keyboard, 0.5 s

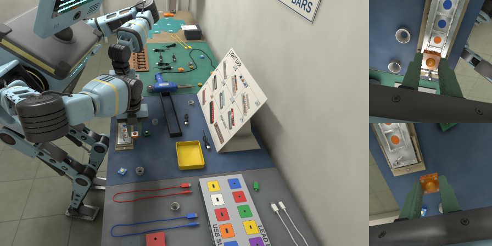R -166 677 705, 0 100 0, 99 0 16, 25. L -248 681 964, 0 100 0, -98 0 -17, 25. Base. Camera 770, 3 66 75, 100 -4 0

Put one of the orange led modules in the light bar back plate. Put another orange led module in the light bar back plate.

R> x6 L> a7 s13 x6
